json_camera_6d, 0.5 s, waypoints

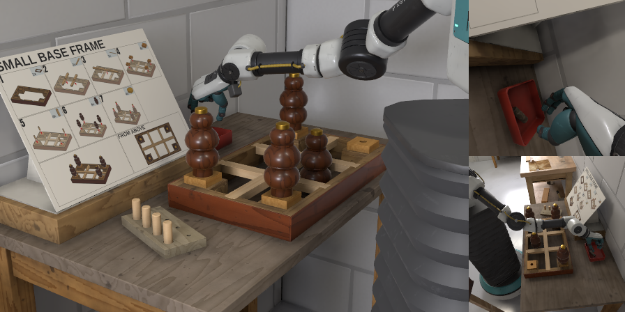R -60 -100 1724, 7 67 74, -99 -4 14, 29, tips 15 25 124, 24 69 126, 6 69 125, -10 41 63, -21 39 59. Base. Camera 566, -1 -94 -34
{"arm": {"position": [-0.060, -0.100, 1.724], "rotation": [-0.122, 0.742, -0.659, -0.990, -0.041, 0.137], "gripper": 0.029, "thumb": [0.015, 0.025, 0.124], "index": [0.024, 0.069, 0.126], "middle": [0.006, 0.069, 0.125], "ring": [-0.010, 0.041, 0.063], "little": [-0.021, 0.039, 0.059]}, "base": [0.000, 0.000, 0.000]}

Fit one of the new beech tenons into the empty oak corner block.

{"arm": {"position": [-0.052, -0.194, 1.611], "rotation": [-0.331, 0.702, -0.630, -0.927, -0.118, 0.356], "gripper": 0.031, "thumb": [0.015, 0.023, 0.125], "index": [0.023, 0.070, 0.126], "middle": [0.006, 0.070, 0.125], "ring": [-0.010, 0.041, 0.065], "little": [-0.021, 0.039, 0.059]}, "base": [0.000, 0.000, 0.000]}
